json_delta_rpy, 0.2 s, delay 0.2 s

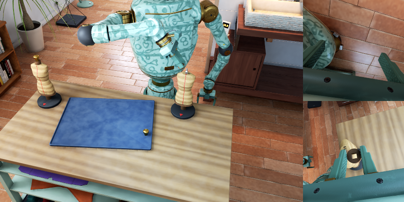R 439 -47 1156, 34 55 -77, 85 -52 0, 27. L 12 358 462, 0 0 -100, 47 88 0, 110. Base. Camera 1453 -477 1862, -73 21 -65, 27 96 0

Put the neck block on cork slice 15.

{"right": {"position": {"x": -1.0, "y": 3.3, "z": -8.2}, "rotation": {"roll": 0.3, "pitch": 0.2, "yaw": 0.0}, "grip": 0.20}}
